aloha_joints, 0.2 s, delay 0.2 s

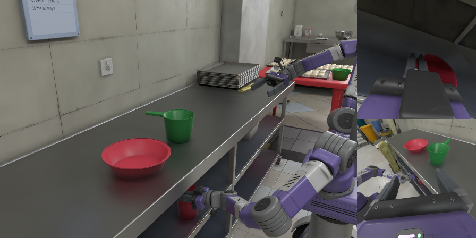R joints -14 -15 -19 132 59 47 69, 371 -100 551, 48 81 -35, 87 -49 4, 94. L joints 71 94 52 105 -35 -50 -66, 583 267 131, 98 6 -20, 8 -99 9, 11. Torso joints 24. Camera 5 1232 895, 49 -80 -34, -86 -52 -1
[1.235, 1.638, 0.907, 1.825, -0.602, -0.876, -1.157, 0.12, -0.240, -0.253, -0.329, 2.301, 1.021, 0.818, 1.210, 1.00, 0.024]

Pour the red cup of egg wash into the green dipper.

[1.233, 1.638, 0.903, 1.822, -0.599, -0.877, -1.161, 0.41, -0.240, -0.254, -0.329, 2.300, 1.021, 0.818, 1.211, 1.00, 0.024]
